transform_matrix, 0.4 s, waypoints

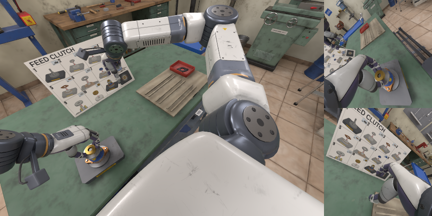R 578 -268 193, 0 0 -100, 98 -19 0, 69, tips 15 5 124, 24 89 126, 6 89 125, -10 40 66, -22 39 60. L 399 -7 112, 0 0 -100, -10 99 0, 29, tips 15 -24 124, 23 -68 125, 6 -68 125, -10 -43 56, -22 -42 51. Base. Camera 100 -57 549, 41 -47 -78, -75 -66 0
right matrix: 0.186 0.983 0.003 0.578 0.983 -0.186 0.000 -0.268 0.001 0.003 -1.000 0.193; gripper: 0.069; thumb: 0.015 0.005 0.124; index: 0.024 0.089 0.126; middle: 0.006 0.089 0.125; ring: -0.010 0.040 0.066; little: -0.022 0.039 0.060
left matrix: -0.995 -0.102 0.001 0.399 -0.102 0.995 0.004 -0.007 -0.002 0.004 -1.000 0.112; gripper: 0.029; thumb: 0.015 -0.024 0.124; index: 0.023 -0.068 0.125; middle: 0.006 -0.068 0.125; ring: -0.010 -0.043 0.056; little: -0.022 -0.042 0.051
base: 0.000 0.000 0.000

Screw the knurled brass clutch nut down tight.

right matrix: 0.176 0.984 0.003 0.578 0.984 -0.176 0.004 -0.268 0.004 0.002 -1.000 0.193; thumb: 0.015 0.004 0.124; middle: 0.006 0.090 0.125; little: -0.021 0.039 0.059
left matrix: -1.000 0.028 0.002 0.399 0.028 1.000 0.003 -0.007 -0.002 0.003 -1.000 0.112; gripper: 0.014; thumb: 0.014 -0.042 0.119; index: 0.023 -0.061 0.123; middle: 0.006 -0.061 0.122; ring: -0.010 -0.044 0.055; little: -0.021 -0.041 0.052
base: 0.000 0.000 -0.001
